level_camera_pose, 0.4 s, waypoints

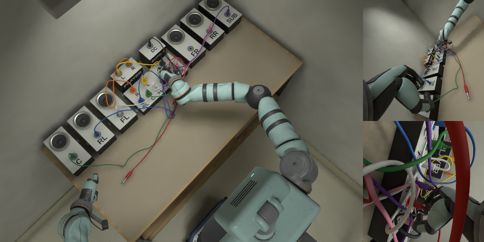R -48 1343 722, 25 54 81, -95 -2 31, 15, tips 14 21 91, 14 62 91, 5 36 63. L -289 1188 188, 1 97 26, -4 26 -96, 12, tips 14 -22 90, 14 -57 91, 5 -37 62. Base. Camera 1421, 0 94 34, 100 0 0
R488836430525554581405498531015t500500500i500500500m500500500 L428797297501597526496526404012t500500500i500500500m500500500 B500500500

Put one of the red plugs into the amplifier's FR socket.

R488836431525553581405498531013t500501500i500495501m500502504
